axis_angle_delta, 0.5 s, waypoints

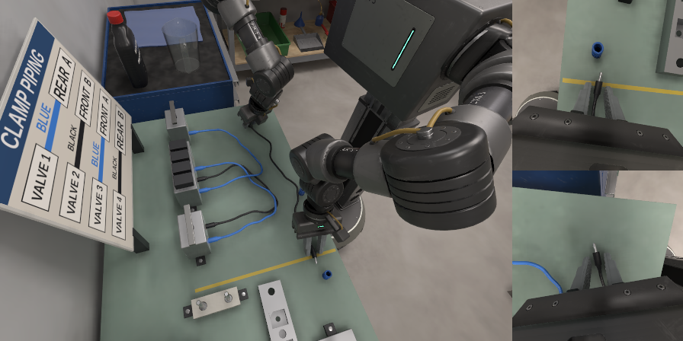R 400 -174 17, 6 -38 -92, -99 -16 0, 24. L 454 312 17, 12 40 -91, 96 -30 0, 24. Camera 700 405 680, -28 -48 -83, -89 46 4

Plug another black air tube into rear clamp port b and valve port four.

right position: 0.0 -0.1 -0.1; rotation: 0.04 -1.00 -0.06 0.3; gripper: 0.0
left position: 0.0 0.0 -0.1; rotation: -0.38 0.84 0.39 0.1; gripper: 0.0
